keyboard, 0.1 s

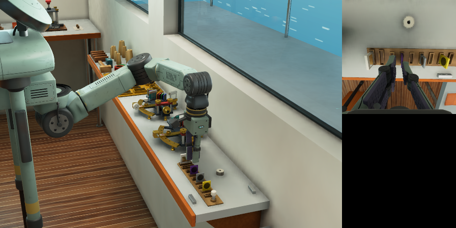R 80 704 1344, -1 100 1, 33 1 -94, 12. Base. Camera 776, 0 38 92, 100 -1 0

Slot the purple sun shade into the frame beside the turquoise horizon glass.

> f1 s1
